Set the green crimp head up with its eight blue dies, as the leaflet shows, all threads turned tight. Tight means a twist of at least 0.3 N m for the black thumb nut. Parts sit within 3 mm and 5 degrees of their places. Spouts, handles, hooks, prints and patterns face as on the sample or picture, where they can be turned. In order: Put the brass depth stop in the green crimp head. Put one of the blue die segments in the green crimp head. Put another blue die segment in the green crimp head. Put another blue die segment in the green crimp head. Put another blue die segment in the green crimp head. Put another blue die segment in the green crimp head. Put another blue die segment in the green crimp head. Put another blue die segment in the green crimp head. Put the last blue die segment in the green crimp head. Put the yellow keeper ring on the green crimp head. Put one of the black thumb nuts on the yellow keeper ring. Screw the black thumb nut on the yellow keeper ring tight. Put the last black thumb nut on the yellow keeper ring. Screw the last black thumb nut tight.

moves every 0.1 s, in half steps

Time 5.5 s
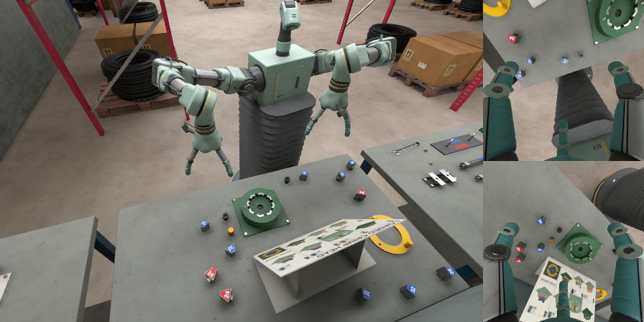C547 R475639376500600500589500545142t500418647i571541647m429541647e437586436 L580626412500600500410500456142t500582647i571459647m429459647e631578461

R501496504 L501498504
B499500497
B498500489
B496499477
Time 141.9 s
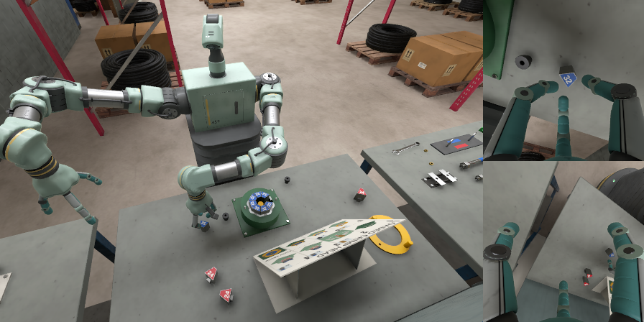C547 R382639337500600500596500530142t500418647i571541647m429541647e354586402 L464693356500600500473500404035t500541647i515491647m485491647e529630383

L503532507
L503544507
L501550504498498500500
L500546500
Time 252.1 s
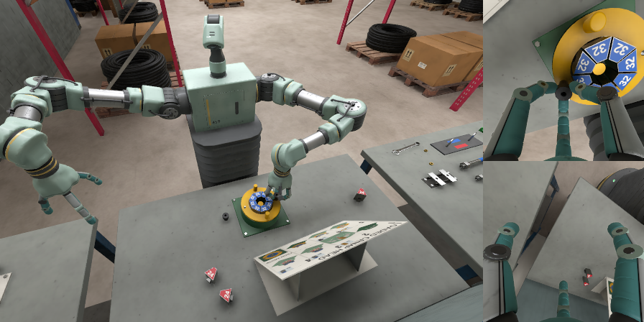C547 R382639337500600500596500530142t500418647i571541647m429541647e354586402 L539690378500600500407500463022t500519646i515489646m484490646e598612411

L500498500500652500500
L500498500500652500500
L500498500500654500500
L500498500500654502500
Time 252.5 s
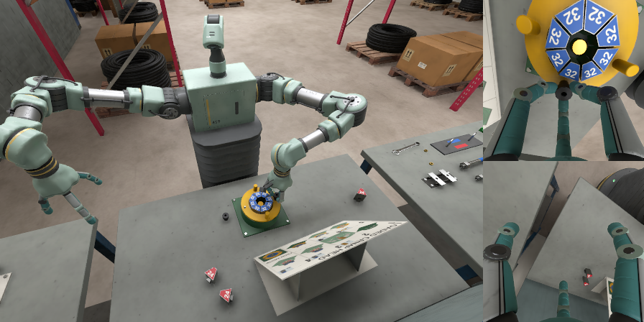C547 R382639337500600500596500530142t500418647i571541647m429541647e354586402 L539690378500600500412500547022t500519646i515489646m484490646e596607410

L502498500500654502500
L502498500500652502500
L502498502500652500500i481515488m521508489
L500498502500652500500e483464493
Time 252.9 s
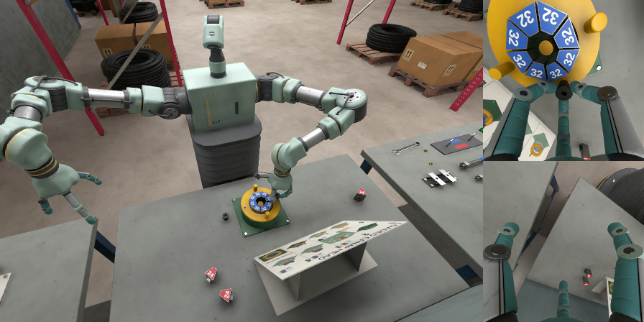C547 R382639337500600500596500530142t500418647i571541647m429541647e354586402 L539690378500600500462500593022t500520646i515489646m484491646e595602410

L500498502500646500500
L502498500500610500500
L502498500500568500500
hold
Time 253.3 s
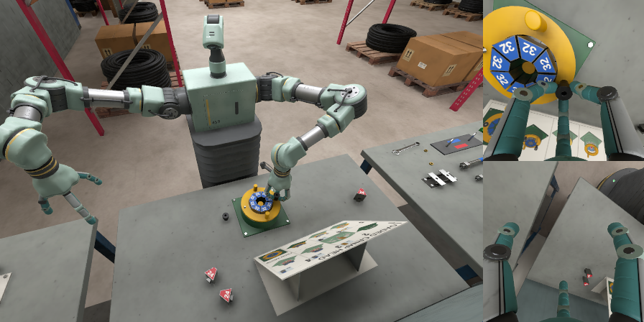C547 R382639337500600500596500530142t500418647i571541647m429541647e354586402 L538690378500600500533500594022t500520646i515489646m484491646e593598409

hold
hold
Lt500484492i481516487m521506489
Lt500488494i485512491m516506492
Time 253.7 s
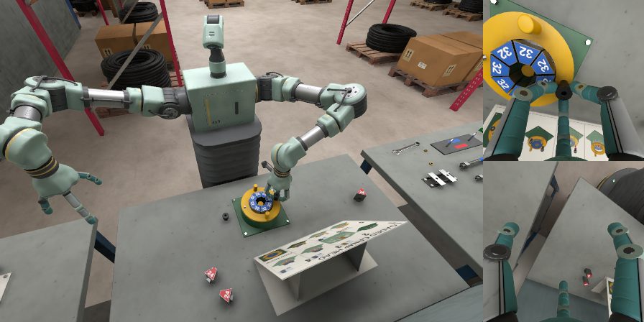C547 R382639337500600500596500530142t500418647i571541647m429541647e354586402 L538690378500600500538500592022t500520646i515489646m484491646e593598409

L502496500t500496499i495504498m506502498
Lt500501500i500499500m499500500
L502494502t500502500i502499500m498499500
L502494502498496500500t500503500i503499500m497498500
L502494502498480500500t500503500i503498500m497497500
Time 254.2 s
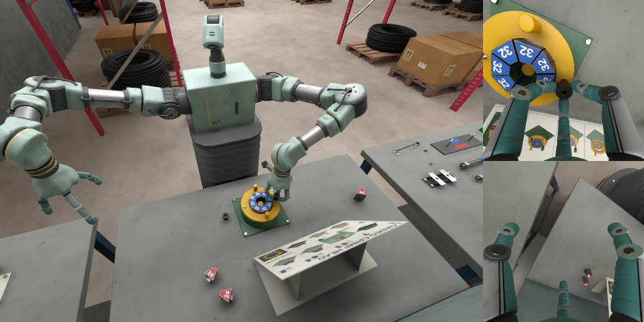C547 R382639337500600500596500530142t500418647i571541647m429541647e354586402 L539689378500600500538500593028t500523647i518488647m482490646e593598409

L501496504500456500500t500504499i505498499m496497500
L501496504500418500500
L501498504500384500500t500501500i503499500m497498500
L500496502500360500500
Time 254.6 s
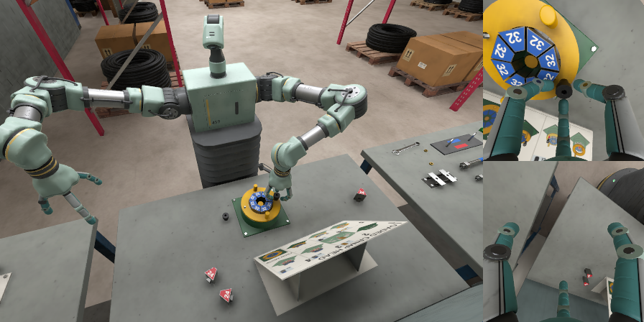C547 R382639337500600500596500530142t500418647i571541647m429541647e354586402 L539689378500600500507500600036t500527646i522486646m478488646e594599409

L502496502500348500500
L502496502500344500500i500501500
L501496504500342500500
L501498504498342500500
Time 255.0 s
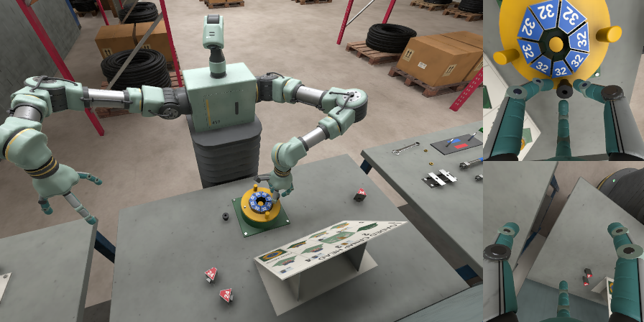C547 R382639337500600500596500530142t500418647i571541647m429541647e354586402 L539689378500600500442500582037t500526647i523486647m477487646e595603410

L499498504498342500500
L501498504498342500500
L502498502500342500500
L502498502500342500500
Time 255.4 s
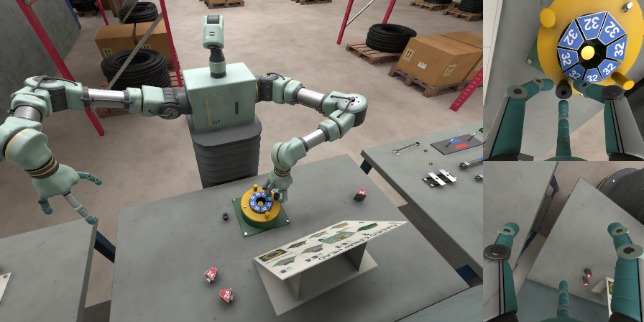C547 R382639337500600500596500530142t500418647i571541647m429541647e354586402 L538689378500600500401500515037t500526647i523487647m477487646e597608411

L502498502500342500500
L502498502500342500500
L502498502500342500500
L502498502500342500500
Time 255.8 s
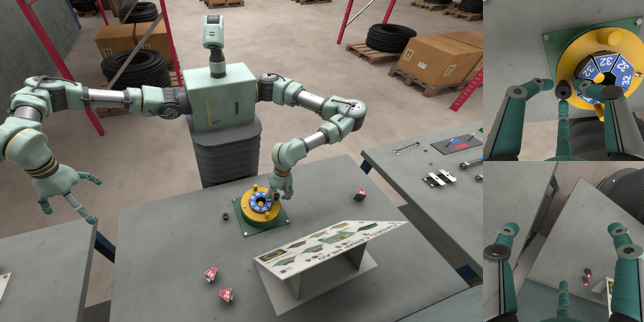C547 R382639337500600500596500530142t500418647i571541647m429541647e354586402 L539689378500600500428500431037t500526647i523487647m477487646e599614411

L502498502500342498500
L499498504500342498500
L499498504500342498500
L499498504500342500500
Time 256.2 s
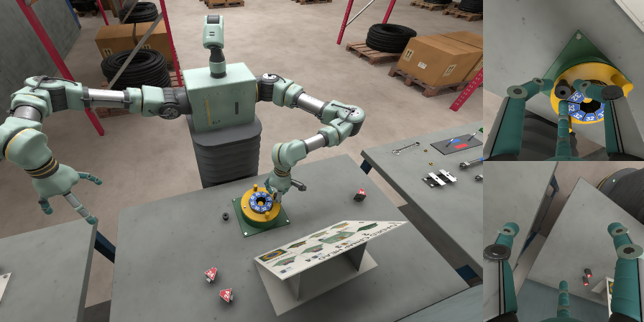C547 R382639337500600500596500530142t500418647i571541647m429541647e354586402 L539689378500600500501500400037t500526647i523487647m477487646e599620412

L502498502498342500500
L502498502498342500500
L502498502500342500500
L502498502500342500500
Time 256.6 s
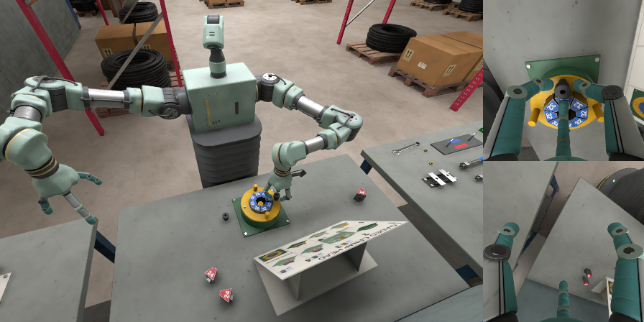C547 R382639337500600500596500530142t500418647i571541647m429541647e354586402 L538689378500600500573500432037t500526647i523487647m477487646e600627413

L502498502500342500500
L502498502500342498500
L499500504500342498500
L499500504500342500500
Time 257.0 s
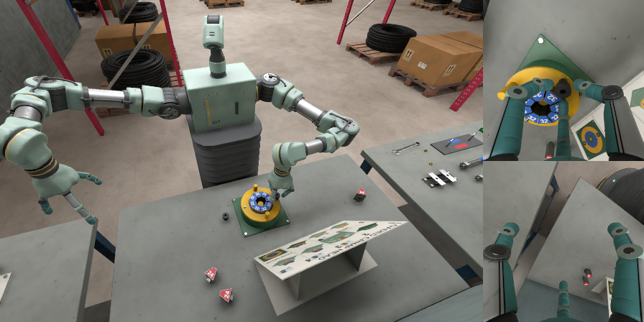C547 R382639337500600500596500530142t500418647i571541647m429541647e354586402 L539689378500600500600500506037t500526647i523487647m477487646e599634413

L499502504500350500500
L502502502500388500500
L502500502500432500500
hold
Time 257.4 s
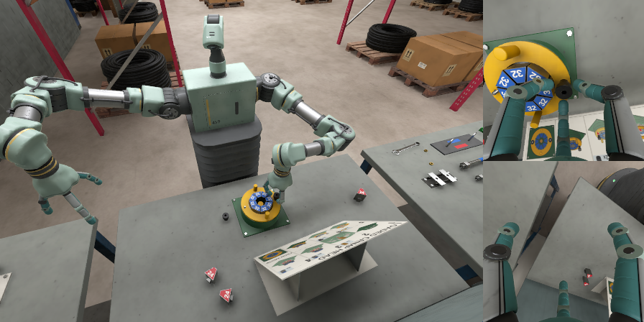C547 R382639337500600500596500530142t500418647i571541647m429541647e354586402 L538689378500600500576500565037t500526647i523487647m477487646e598640414

hold
hold
hold
Lt500495500i496502500m503502500
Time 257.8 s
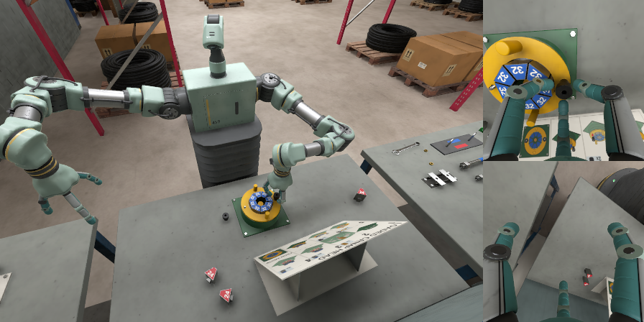C547 R382639337500600500596500530142t500418647i571541647m429541647e354586402 L538689378500600500573500569037t500526647i523487647m477487646e598641414

Lm504502500
Lt500495500i496503500m504502500
Lt500494500i496503500m504502500
Lt500500499i496503500m504502500
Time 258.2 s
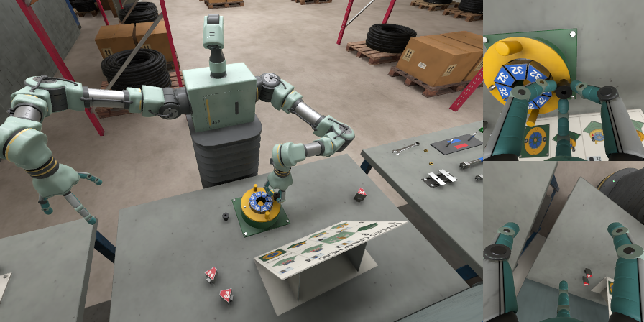C547 R382639337500600500596500530142t500418647i571541647m429541647e354586402 L539689378500600500573500569028t500521647i519489647m481489646e598641414

Lt500500499i495502500m504502500
Li500500499m504503500
Lt500495498i495503497m503502498
Lt500488496i488507493m510506494
Lt500486494i484509492m513507492
Lt500487495
hold
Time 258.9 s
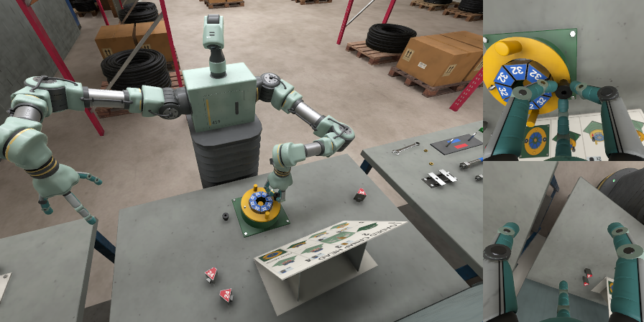C547 R382639337500600500596500530142t500418647i571541647m429541647e354586402 L539689378500600500573500569023t500520646i517491646m484490646e598641414

Lm512508494
hold
L500498502500506500500
L502498502500542500500
L502500502500586500500t500486494i483510491m514509492
L502500502500622500500t500488495i486509493m513507493
